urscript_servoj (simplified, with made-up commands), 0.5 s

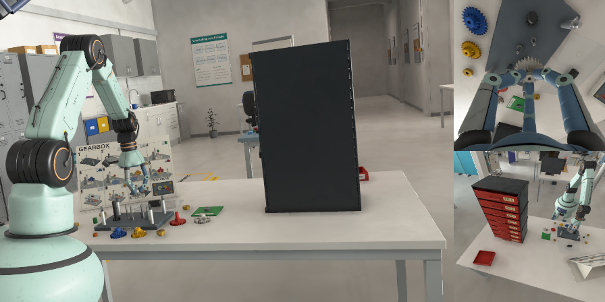R joints -30 28 102 -9 42 13, 411 242 121, 0 -2 -100, 92 40 0, 14, tips 0 -14 146, 13 8 146, -13 8 146. Torso joints 205. Base. Camera -524 -1008 472, 75 64 -16, 63 -77 -12
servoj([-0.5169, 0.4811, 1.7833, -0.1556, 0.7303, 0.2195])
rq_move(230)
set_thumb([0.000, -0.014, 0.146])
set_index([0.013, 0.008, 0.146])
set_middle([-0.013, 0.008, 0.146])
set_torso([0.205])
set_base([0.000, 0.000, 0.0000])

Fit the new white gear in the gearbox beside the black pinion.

servoj([-0.5969, 0.4985, 1.8193, -0.1626, 0.6837, 0.3287])
rq_move(255)
set_thumb([0.000, -0.007, 0.143])
set_index([0.002, 0.002, 0.140])
set_middle([-0.004, 0.003, 0.141])
